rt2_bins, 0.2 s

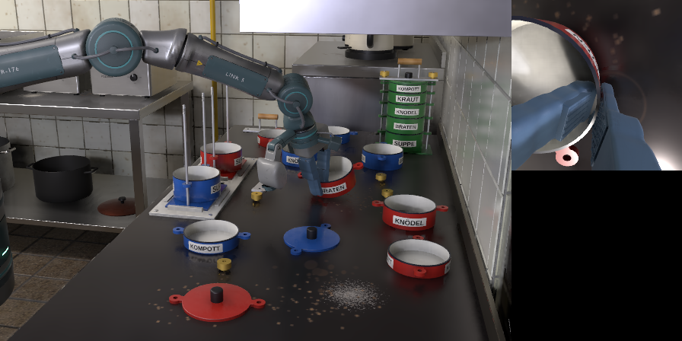R 814 291 26, 22 27 -94, -58 -74 -35, 3. Base. Camera 843 -1022 505, -13 94 -32, 99 13 0

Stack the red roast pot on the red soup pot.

0 128 128 138 128 128 128 255 128 128 128
